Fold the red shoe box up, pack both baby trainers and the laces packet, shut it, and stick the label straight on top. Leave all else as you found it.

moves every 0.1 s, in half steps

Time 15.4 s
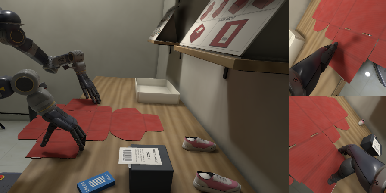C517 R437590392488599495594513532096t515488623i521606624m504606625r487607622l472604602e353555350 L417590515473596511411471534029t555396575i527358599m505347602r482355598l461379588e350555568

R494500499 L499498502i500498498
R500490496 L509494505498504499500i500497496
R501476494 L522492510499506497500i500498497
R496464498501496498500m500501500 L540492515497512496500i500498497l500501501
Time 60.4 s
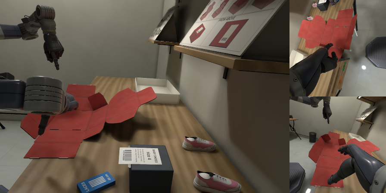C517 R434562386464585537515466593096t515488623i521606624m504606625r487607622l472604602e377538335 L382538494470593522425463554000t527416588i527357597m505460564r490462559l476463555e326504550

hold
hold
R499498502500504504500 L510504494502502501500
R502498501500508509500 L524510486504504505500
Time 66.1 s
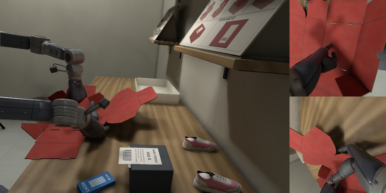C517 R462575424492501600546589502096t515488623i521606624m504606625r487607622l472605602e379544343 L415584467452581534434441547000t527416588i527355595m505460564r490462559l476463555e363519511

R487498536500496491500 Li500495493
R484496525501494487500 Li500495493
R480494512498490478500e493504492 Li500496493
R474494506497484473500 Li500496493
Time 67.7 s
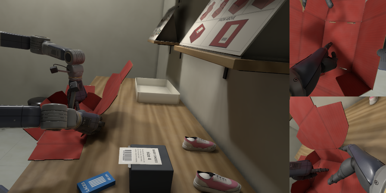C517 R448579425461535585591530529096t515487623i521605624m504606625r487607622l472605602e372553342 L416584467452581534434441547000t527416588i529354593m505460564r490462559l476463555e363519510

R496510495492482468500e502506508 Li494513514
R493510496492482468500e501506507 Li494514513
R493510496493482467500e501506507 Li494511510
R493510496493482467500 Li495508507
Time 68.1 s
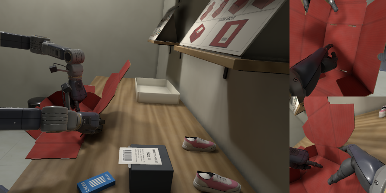C517 R447581424460547579591512539096t515487623i521605625m504606625r487607622l472605602e372554343 L416583466453581534434442548000t527416588i526359600m505460564r490462559l476463555e363519511

R493510496494482469500i501501499 Li497505504
R492512498494482469500 Li498501501
R492512498492482468500 Li500499499
R492510498492482468500i500503499 Li501497497
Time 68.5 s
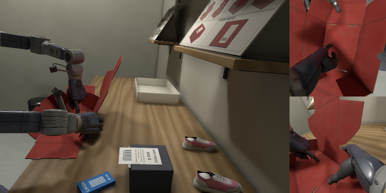C517 R446585422464562569584490553096t515487623i521602625m504606625r487607622l472605602e371556344 L416584467453581534434442548000t527416588i526358598m505460564r490462559l476463555e363520511

R493510496494484469500i500505498 Li501497497
R493512496495484472500 Li501497497
R494514499494488478500i501504498
R496516500497492485500 Li500500499
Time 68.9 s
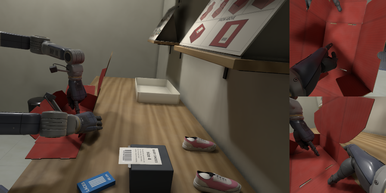C517 R445588421470572563574476563096t515487623i521604625m504606625r487607622l472605602e371558345 L415584467452581534435441547000t527416588i528355595m505460564r490462559l476463555e363520511

R496516498498494492500 Li499497496
R496522500i500505498e501500503 Li498497495
R495524502e499504502 Li497499497
R494524503501500498500t493499499i500505498e495510504 L497504501i497496494
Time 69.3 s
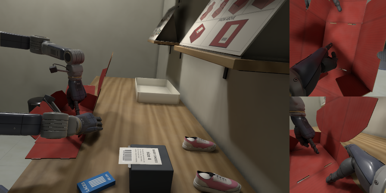C517 R446589420470574561572475565096t522489624i521606624m504606625r487607622l472605602e372556345 L415584467452581534435441547000t527416588i527354595m505460564r490462558l476463555e363520511

Rt490498499 L496492500504498505500i498495493
R492522507t488498499 L491474500
Rt486497498 L481442497504496502500i501497495
Rt483498498i500502499 L474418497500494500500i502503504e493456521
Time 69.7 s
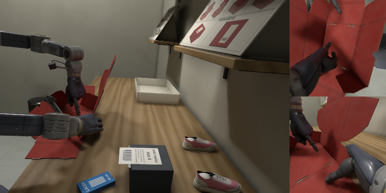C517 R446589421469573561572476565096t524489624i521607624m504606625r487607622l472605602e372556346 L413578467450579535435439545000t527416588i525350588m505460564r490462558l476463555e363517512

Rt482498498 L469410503497494496500i502504506e490452531
Rt481498497 L467412514497496494500e481458539
Rt483497497 L466426534492494486500e462470566
Rt482497497i501503499 L465440551487492479500i500501501
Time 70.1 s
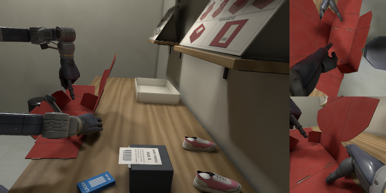C517 R446589421469573561572476565096t522489624i521606624m504606625r487607622l472605602e372556345 L407559470455584530429446545000t527416588i527354594m505460564r490462559l476463555e358508522

Rt481497497 L463450567484492475500
Rt481497497 L461458575480492473500i500502502
Rt482496497 L464466574480492473500e399516588
Rt481496496i500499500 L470474568480490475500e401522571
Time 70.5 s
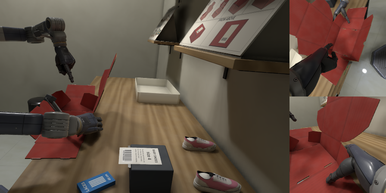C517 R446589421469573561572476565096t521488623i521608623m504606625r487607622l472605602e372556345 L399550485472595515417468546000t527416588i527356597m505460564r490462558l476463555e338509543

Rt480496496 L478490556478488479500
L485504549473488483500
L491514545472486485500
Rt482496496i500499501 L493520542471484486500
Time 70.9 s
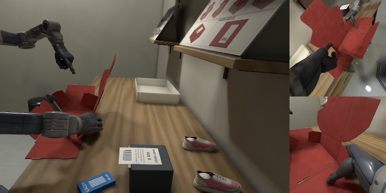C517 R446589421469573561572477565096t520488623i521607623m504606625r487607622l472605602e372556345 L396550496487599494409490541000t527416588i527356597m505460564r490462558l476463555e318520552

L492520539471486486500
L492520539471486486500
Rt484496496 L492522539469486485500e431568489
Ri500499500 L492522539469484485500
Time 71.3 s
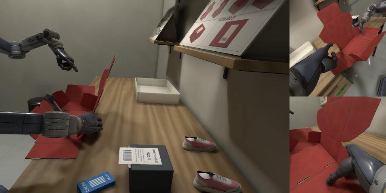C517 R446589421469573561572477565096t520487623i521606624m504606625r487607622l472605602e372556346 L395555504500595470405509531000t527416588i527356597m505460564r490462559l476463555e302536552

Rt486495497 L492522539471484486500
Rt486495497i500499500 L493524537471486486500
Rt485495497 L493524537471486486500
Rt486495496 L492522539471486486500
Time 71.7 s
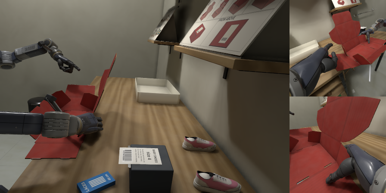C517 R446589421469574560572476565096t521487623i521605624m504606625r487607622l472605602e372556346 L394560512514585450404525516000t527416588i527356597m505460564r490462559l476463555e290552545

L490522538471486486500
Rt485495496i500499500 L491524536471484486500
Rt487494497i500498501 L492524535473486487500e477544455
Rt488494497i500497501 L493520530475488488500e485534462
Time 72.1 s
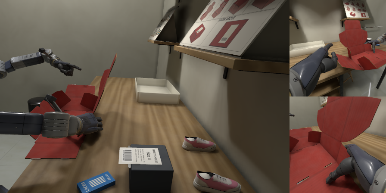C517 R446589421470573561572476565096t521488623i521604624m504606625r487607622l472605602e372556346 L392564520529570435407537498000t527416588i527356597m505460564r490462558l476463555e283564534

Rt486494497i500496501 L495516522480490491500
Ri500496501 L497510514487494495500
Ri500497501 L498504508495496497500
hold
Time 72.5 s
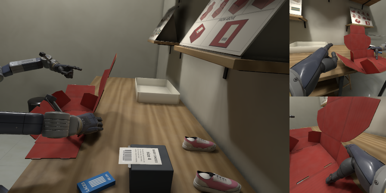C517 R446589421469574560572476565096t521487623i521600626m504606625r487607622l472605602e372556346 L392566524536561429409541488000t527416588i527356597m505460564r490462558l476463555e282568529

Rt485495496i500498500
Rt484495496i500498500
hold
hold
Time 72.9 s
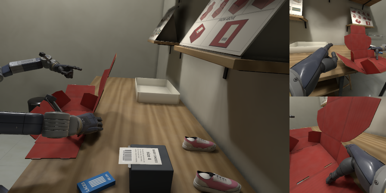C517 R446589421469573561572476565096t521488623i521598626m504606625r487607622l472605602e372556346 L392566524537561430409541488000t527416588i527356597m505460564r490462559l476463555e282568529

Ri501499500 L500498496
Rt485494496i501498501 L501498494
Ri500498501
Ri500498501
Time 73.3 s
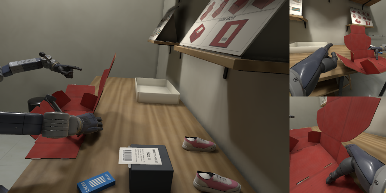C517 R446589421470573561572476565096t521487623i521597626m504606625r487607622l472605602e372556346 L392566523537561430409541488000t527416588i527356597m505460564r490462559l476463555e282568529

hold
hold
hold
Rt486495496
Ri500500499
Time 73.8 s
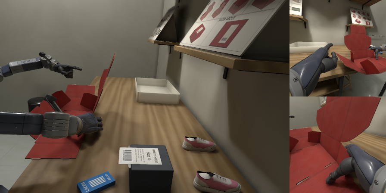C517 R446589421470573561572476565096t521487623i521596627m504606625r487607622l472605602e372556346 L392566523536561430409541488000t527416588i527356597m505460564r490462558l476463555e282568528

Ri500501500
Rt488495497
Rt488496497i500501500
hold
Rt487497497i500500499
Ri500501500
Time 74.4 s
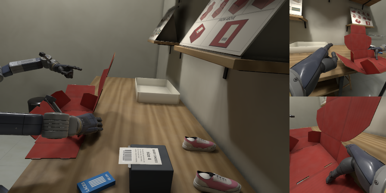C517 R446590422470573561572476565096t522488622i521597626m504606625r487607622l472605602e372557346 L392566523536561430409541488000t527416588i527356597m505460564r490462559l476463555e282568528

Rt487496498i500501500
L501500498
hold
hold
hold
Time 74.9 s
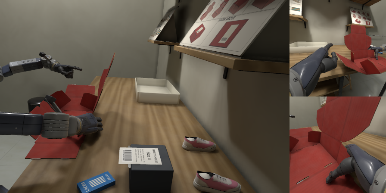C517 R446590421470574561572476565096t522488622i521598626m504606625r487607622l472605602e372556346 L392566523536561430409541488000t527416588i527356597m505460564r490462559l476463555e282568529

Rt486496497
hold
hold
hold
Ri500501499
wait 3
Rt485496498i500499501
Ri500497501
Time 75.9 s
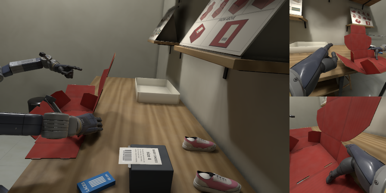C517 R446590421470573561572476565096t522489622i521599625m504606625r487607622l472605602e372557346 L392566523536561430409541488000t527416588i527356597m505460564r490462559l476463555e282568529

Rt485496497
Rt485496497i501497501
Ri501497501
L499498497
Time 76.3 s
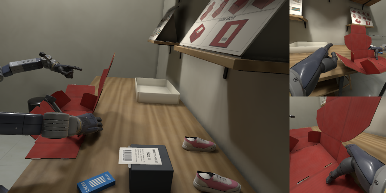C517 R446590422470573561572476565096t521488622i521596627m504606625r487607622l472605602e372556346 L392566523536561430409541488000t527416588i527356597m505460564r490462559l476463555e282568529

Ri500499500 Lt500502501i499501501
Lt497516520i498503503m500498511r500501505l500501500
Ri500501500 Lt493553538i496507506m499482538r499497528l501505512
Lt490596528i496511508m499444550r498464553l498488541
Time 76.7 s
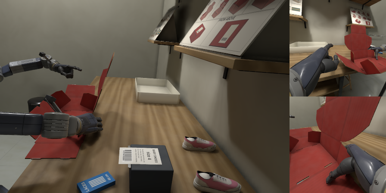C517 R446590421470573561572476565096t521488622i521596627m504606625r487607622l472605602e372556346 L392566523536561430409541488010t524434609i525360600m505458580r490464568l476465558e282568529

Rt485496497i500501500 Lt492596503i496510507m499417531r498422545l495444547
Lt495566485m499429505r499417518l490414517
Lt503533483r500448495l494430491
Ri500501499 Lt502513491m500487494r500480492l498464479
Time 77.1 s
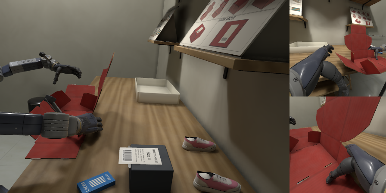C517 R446590422470573561572476565096t521488622i521597627m504606625r487607622l472605602e372557346 L392566523536561430409541488096t516528614i521370607m504377612r488384613l469396601e282568529

Lt500505496r500490493l501489489
Rt484496497i500502499 Lt501502498l501495494
Ri500499501
Ri500498501 Lt497500498
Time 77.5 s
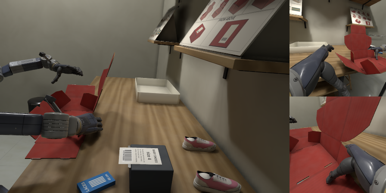C517 R446590422470573561572476565096t521488622i521598626m504606625r487607622l472605602e372557346 L392566523536561430409541488096t519536607i521370607m504370608r488370604l469376584e282568529

Lr500499500
Ri500499500 Lt497500499
Ri500501499
Le493486517
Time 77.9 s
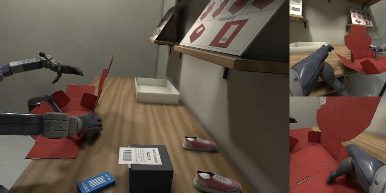C517 R446590422470573561572476565096t521488622i521596626m504606625r487607622l472605602e372557346 L392566523536561430409541488096t515536606i521370607m504370608r488369604l469375583e282568529

Ri500501500 Le485472528
Ri500498501 Le483466532
Le486472525
Ri500499500
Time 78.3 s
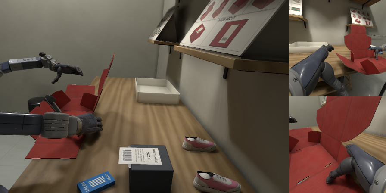C517 R446590422470573561572476565096t521488622i521597626m504606625r487607622l472605602e372557346 L392566523536561430409541489096t515536606i521370607m504370608r488369604l469375583e278562534

hold
hold
Ri500499500
Rt483496497i500499501
Ri500498501
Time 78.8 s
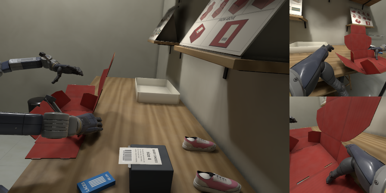C517 R446590422470573561572476565096t521488622i520596626m504606625r487607622l472605602e372557346 L392566523536561430409541488096t515536606i521370607m504370608r488369604l469375583e278562534

Ri501500500
L500508496499502502500
R492518498498498495500i500502499 L498518492
Rt484497497 L498536487497500505500
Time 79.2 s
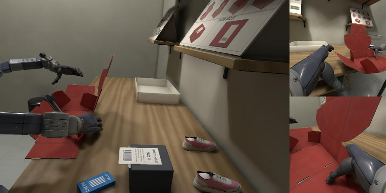C517 R446589422470574560572477566096t521488623i521596626m504606625r487607622l472605602e372556346 L392568523535561429409540489096t515536606i521370607m504370608r488369604l469375583e279563534

R493520501499496493500i500501500 L497552485494500506500
Rt484497497 L496564482493502508500e502518480
Ri500499501 L495570479493502508500e502516480
Rt484497497i500499500 L498560471496500507500e500518479
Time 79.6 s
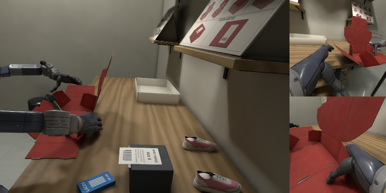C517 R445590422469575558571477567096t521488622i520598626m504606625r487607622l472605602e373556346 L391582519532559426407534488096t515536606i521370607m504370608r488369604l469375583e279567529

L501546462499498506500
Ri501500499 L504524447502498505500
L506502435503496504500
Ri501500500 L508484431504496502500e489502491
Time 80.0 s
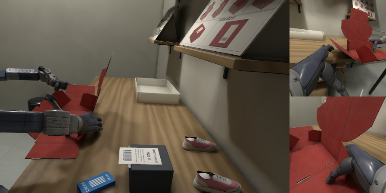C517 R445590422469575558571477567096t521488622i521597626m504606625r487607622l472605602e373556346 L392588508531560426406531486096t515536606i521370607m504370608r488369604l469375583e277571524

Ri500498501 L509472430504496500500e490496501
Ri500497501 L509466430506494501500e495492509
L508464431506494501500e498490515
L509466434507492499500e505490516
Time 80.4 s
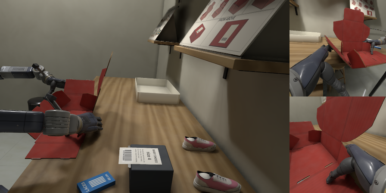C517 R445590422469575558571477567096t521488622i521596626m504606625r487607622l472605602e373556346 L394581494533563430406531483096t515536606i520370607m504370608r488369604l469375583e276569526

Rt485497497i499500500 L511474435508490498500
L512482436511488497500
L513488439515486497500i501501500
Ri500498501 L515490444516486495500
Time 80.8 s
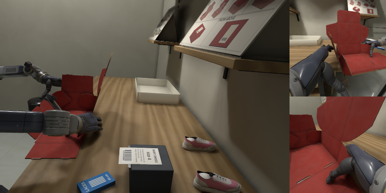C517 R445590422470575558571477567096t521488622i520596626m504606625r487607622l472605602e372556346 L397577480541568439409534477096t515536606i520370607m504370608r488369604l469375583e279572522

L514492450516484495500i502501500
R495518497500500496500t485496498i501499500 L511496460513486498500
Ri501500500 L508498473510492499500
R493516496503498495500i501502499 L508498486507496499500i501499500
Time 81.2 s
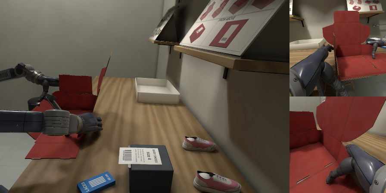C517 R445590422470576558571477567096t521488622i521595627m504606625r487607622l472605602e373556345 L400576472548572449412539472096t515536606i521371607m504370608r488369604l469375583e282581506

R492516498506496494500t484496497 L512498495
R492516498511496492500i501502500 L522494498502498501500
R491514495515494490500t484497497i500500501 L531494497504498502500
R489512494517492489500t484497497i501500500 L537496495504498505500e548506488
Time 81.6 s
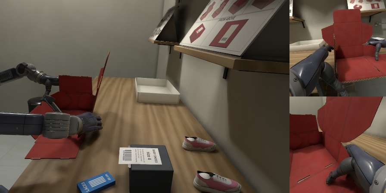C517 R445589422469573561569473567096t521488622i521599626m504606625r487607622l472605602e372557346 L405575472548573452413539471096t515536606i521370607m504370608r488369604l469375583e288584498

R489512494520492488500i500499500 L540496497504496505500i501500501e551494532
R491512495520492488500i501500499 L542490498
R490512497520492488500i501504498 L540490497503496499500i501501501
R490512497521492487500i501507498 L532492495
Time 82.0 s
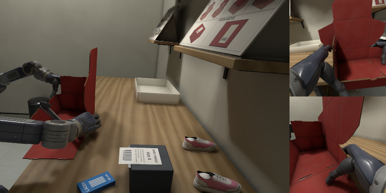C517 R444587421469567568563461567096t522487622i520596627m504606625r487607622l472605602e372559349 L413573472548575455412537469096t515536606i521370607m504370608r488369604l469375583e299582506

R490512497523490487500i501509497 L522494494502498501500
R490512497520490488500i502509497 L513498498
R489512499518492487500i502508497 L505500498
R491514500517494489500i503507497 Li501500500
